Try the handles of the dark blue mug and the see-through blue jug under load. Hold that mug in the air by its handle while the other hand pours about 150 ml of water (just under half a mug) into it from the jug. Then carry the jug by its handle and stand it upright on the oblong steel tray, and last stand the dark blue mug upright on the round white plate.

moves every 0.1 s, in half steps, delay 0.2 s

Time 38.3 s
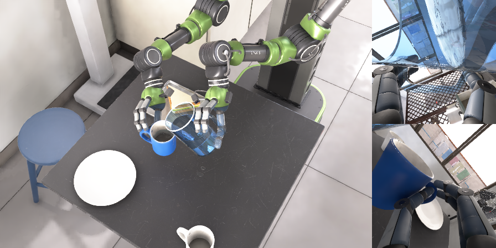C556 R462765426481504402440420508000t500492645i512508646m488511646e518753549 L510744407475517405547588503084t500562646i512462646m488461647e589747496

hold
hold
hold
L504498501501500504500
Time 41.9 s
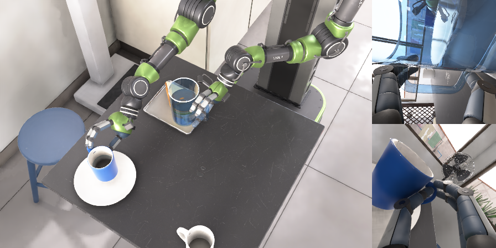C556 R421775416429501430456422544000t500492645i512508646m488510646e504737529 L501779448436513424499599517084t500562646i512462646m488461647e619761514

L503512501
L503510501
hold
hold
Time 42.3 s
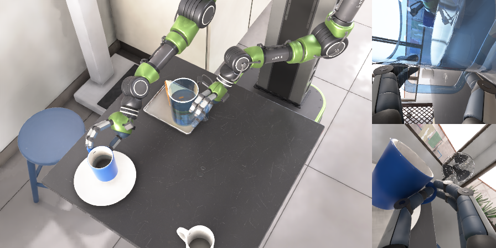C556 R421776416429501430456422544000t500492645i512508646m488510646e504737529 L501781448436513424499599517084t500562646i512462646m488461647e619761514

hold
R505494503 L503498501
hold
L503500501
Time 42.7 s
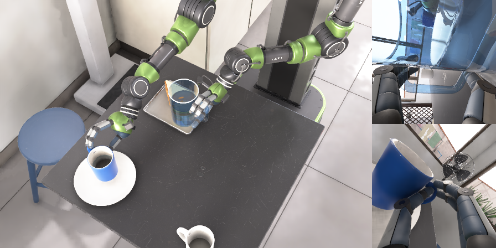C556 R421775416429501430456422544000t500492645i512508646m488510646e504737529 L501782448436513424499599517084t500562646i512462646m488461647e619761514

L503502501
hold
hold
L503496501503500501500m500512499
